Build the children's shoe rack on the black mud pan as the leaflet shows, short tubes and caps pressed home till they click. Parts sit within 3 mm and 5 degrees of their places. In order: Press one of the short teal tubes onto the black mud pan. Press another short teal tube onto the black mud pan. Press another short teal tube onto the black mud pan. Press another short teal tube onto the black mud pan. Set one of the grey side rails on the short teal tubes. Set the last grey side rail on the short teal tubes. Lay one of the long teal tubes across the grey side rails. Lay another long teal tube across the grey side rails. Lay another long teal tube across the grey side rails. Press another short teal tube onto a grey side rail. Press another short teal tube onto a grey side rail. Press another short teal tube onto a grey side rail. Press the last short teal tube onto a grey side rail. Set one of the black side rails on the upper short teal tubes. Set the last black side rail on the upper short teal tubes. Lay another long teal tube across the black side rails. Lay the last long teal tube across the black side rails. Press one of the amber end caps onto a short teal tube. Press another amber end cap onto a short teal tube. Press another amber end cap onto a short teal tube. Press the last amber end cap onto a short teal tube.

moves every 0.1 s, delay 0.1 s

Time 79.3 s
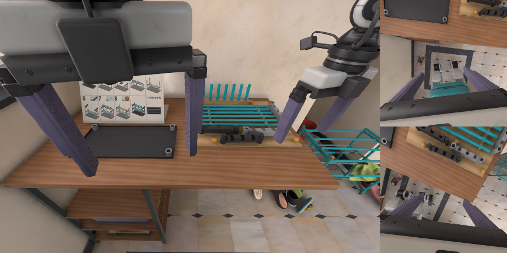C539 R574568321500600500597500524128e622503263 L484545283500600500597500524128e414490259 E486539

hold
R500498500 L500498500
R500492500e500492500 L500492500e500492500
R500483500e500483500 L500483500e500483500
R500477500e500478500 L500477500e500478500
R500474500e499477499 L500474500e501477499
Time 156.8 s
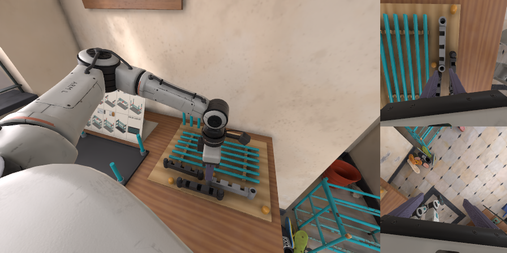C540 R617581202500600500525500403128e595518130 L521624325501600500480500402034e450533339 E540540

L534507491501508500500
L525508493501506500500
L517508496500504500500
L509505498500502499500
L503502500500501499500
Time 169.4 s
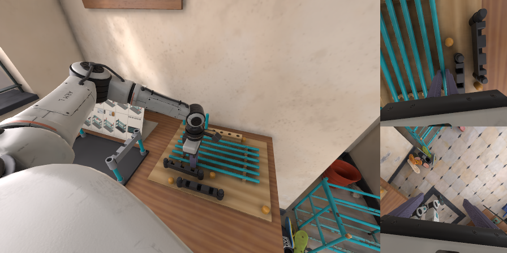C540 R617580202500600500525500403128e595518130 L505640348500600500466500406013e438540339 E540540

hold
L500494500
L499484500
L495475504
L488470509500500499500
L478471517501500499500e475487493
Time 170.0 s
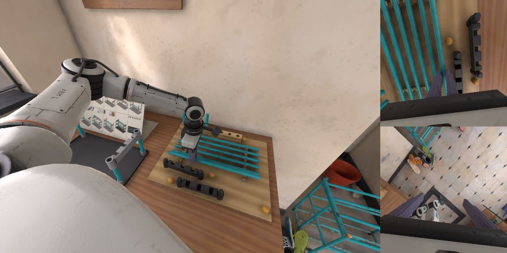C540 R617581202500600500525500403128e595518130 L504632350500600501466501406013e435538338 E540540

L468476524
L461481528502500500500
L458485529
L458487529502500499500
L457487528502500499500
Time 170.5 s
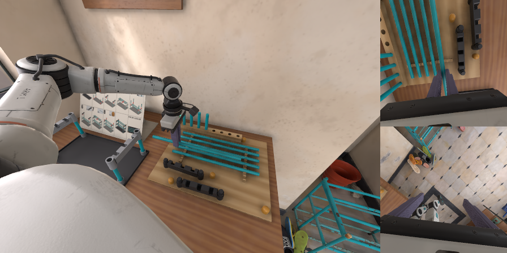C540 R617581202500600500525500403128e595518130 L485621364502600503466504406013e419535333 E540540

L456487526503500500500
L454487524503499500500
L453487522502499500500
L453486520502500499500
L452486517503500500500
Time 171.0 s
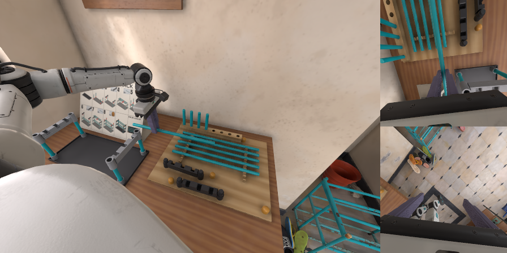C540 R617581202500600500525500403128e595518130 L460614377503600507466508406013e403538323 E540540

L451486515503500500500
L450486513502500500500
L450486510502500499500
L450486507502500499500
Re500500500 L449486505502499500500e486511481
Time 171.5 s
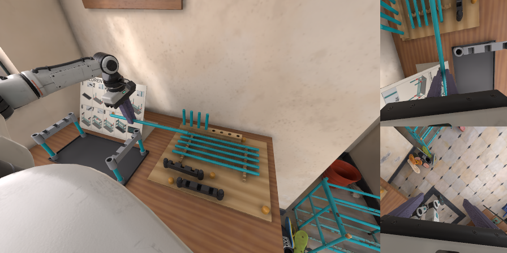C540 R617581202500600500525500403128e595518130 L432606385505599512466513407013e392541313 E540540

L449487502502499500500
L450487499502500500500
L449487497502500500500
L449487495502500500500
L450491493502500500500
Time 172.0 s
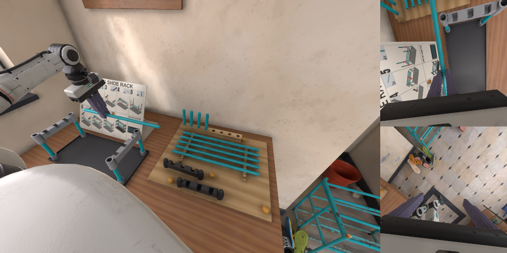C540 R617581202500600500525500403128e595518130 L404599385506599516467517407013e385546303 E540540

L452495493502499500500e494509486
L457502493502499500500
L465511495502500500500
L476517496501500500500
L488519498
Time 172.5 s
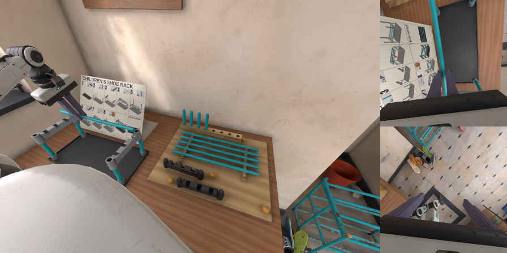C540 R617581202500600500525500403128e595518130 L381600382507598519467520408013e382550296 E540540

L495514500
L498506500
hold
hold
L501500500
L501503500
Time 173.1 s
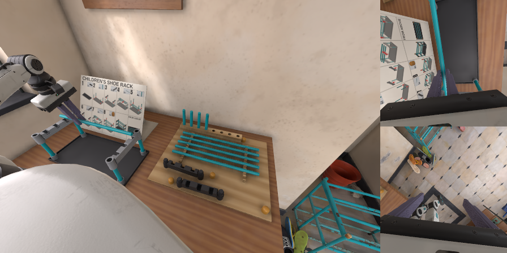C540 R617581202500600500525500403128e595518130 L379605381507598519467520408013e381551294 E540540

L502508500
L502511500
L501511500
L500511500501500499500
L500511500
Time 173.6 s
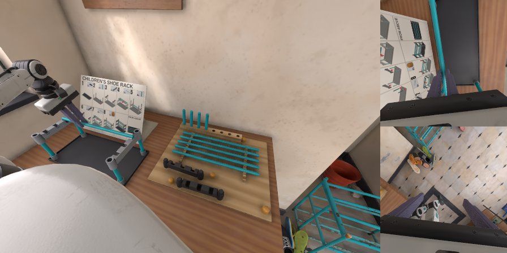C540 R617581202500600500525500403128e595518130 L379609381507598519467520408013e381551294 E540540

L500507500
L500503500
hold
hold
L500500500
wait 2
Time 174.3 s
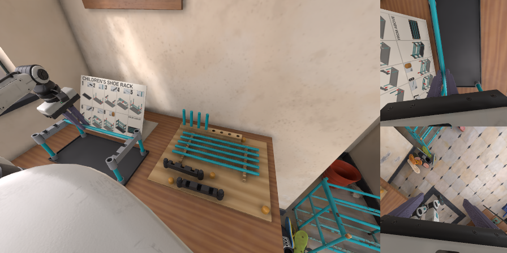C540 R617581202500600500525500403128e595518130 L379612382507598520467521408013e381552293 E540540

hold
L500501500500500500512
hold
hold
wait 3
L500499500
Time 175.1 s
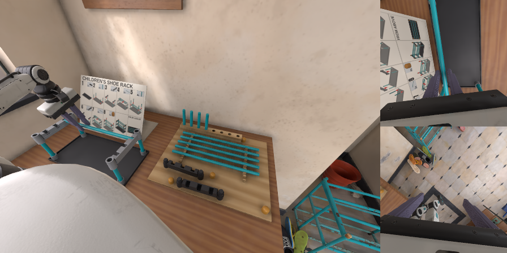C540 R617581202500600500525500403128e595518130 L379612381507598520467521408025e381552293 E540540

L500490500
L500480500
L506474499499500500500
L514472497
L528477495498500501500
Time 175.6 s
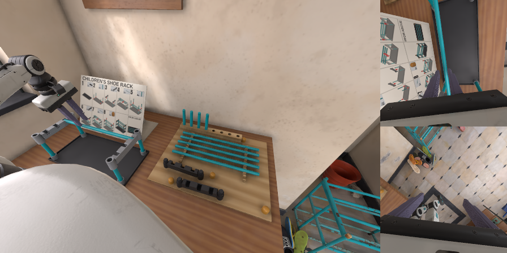C540 R617581202500600500525500403128e595518130 L381603381507598520467521408025e381550294 E540540

L540485493
L549492492498500501500e502502504
L552498490497500500500
L553500491497500500500
L553502490497500500500
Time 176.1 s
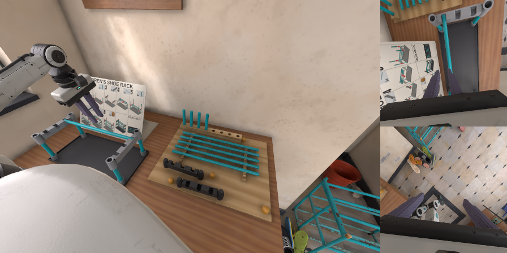C540 R617581202500600500525500403128e595518130 L405598377505599516467517407025e381550295 E540540

L554502490497500500500
L553502490497500500500
L553501490
L553501490498501500500
L554502491497501500500
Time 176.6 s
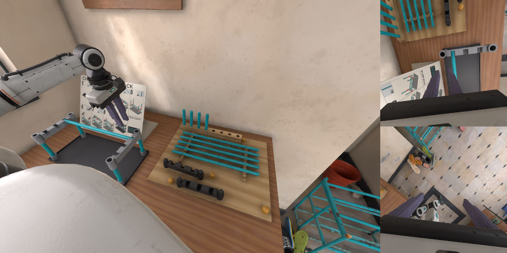C540 R617581202500600500525500403128e595518130 L434598371504599512467513406025e385545303 E540540

L553503491497500500500
L553504491497500500500
L553504490498500500500
L552506491498500500500
L552508491498500500500e533486526
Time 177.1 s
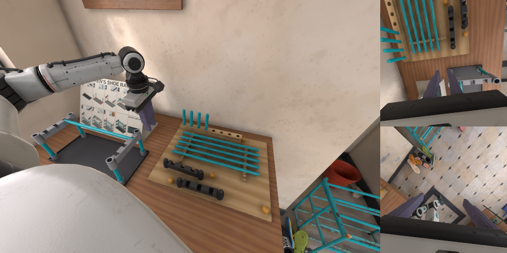C540 R617581202500600500525500403128e595518130 L464600365502600507467508406025e397538318 E540540

L552510491498500500500
L551512491498500500500
L549518491497500500500
L548521492498501500500
L544526492498501500500
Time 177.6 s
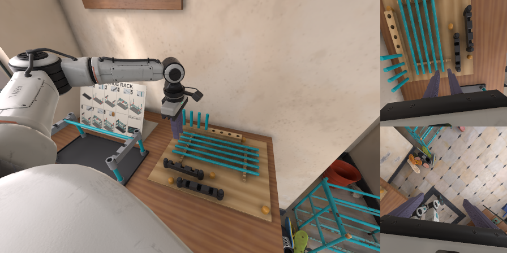C540 R617581202500600500525500403128e595518130 L492608360501600503467503406025e418533332 E540540

L538532493e539505513
L528534495499500500500e531508509
L519533497e520510505
L510529499e513510503
L504523500500500499500e505508501
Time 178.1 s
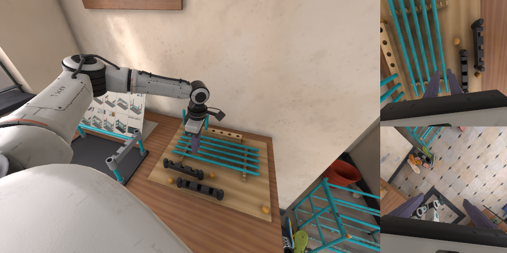C540 R617581202500600500525500403128e595518130 L508626357499600500466500406025e437536338 E540540

L501513501
L500505500
hold
hold
L500509500
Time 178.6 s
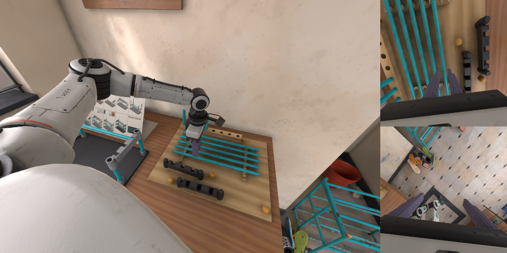C540 R617581202500600500525500403128e595518130 L508630357500600500466500406025e439538339 E540540

L500518499
L499519499
L499515500
L500512500
L500510500
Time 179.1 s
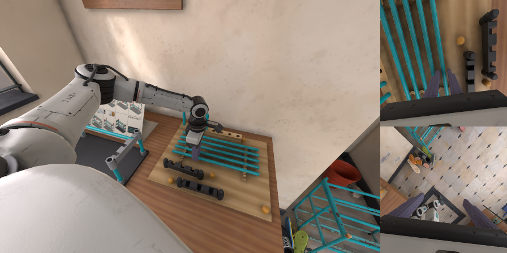C540 R617581202500600500525500403128e595519130 L508638357500600500466500406025e441542339 E540540

hold
hold
L500500500500500500475
hold
hold
hold
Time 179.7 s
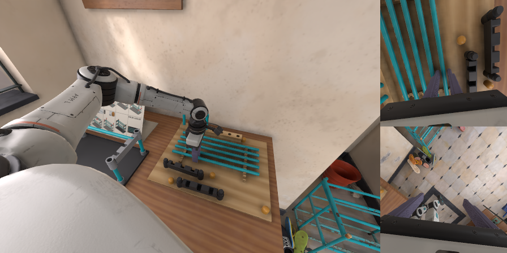C540 R617581202500600500525500403128e595518130 L508640357500600500466500406023e441543339 E540540

hold
hold
L500498500
L500489500
L500478500
Re500500500 L498468501e492485499
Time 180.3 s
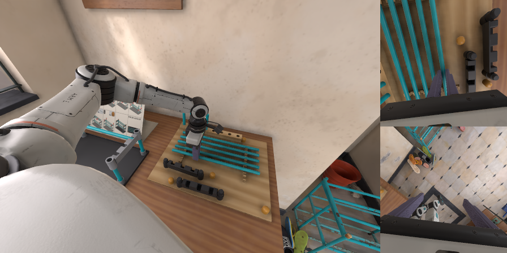C540 R617581202500600500525500403128e595518130 L508637357500600500466500406013e441542339 E540540

L496461501e489483498
L490456503501500500500e483482496
L482454505
L474457507501500499500
L466462509501500499500
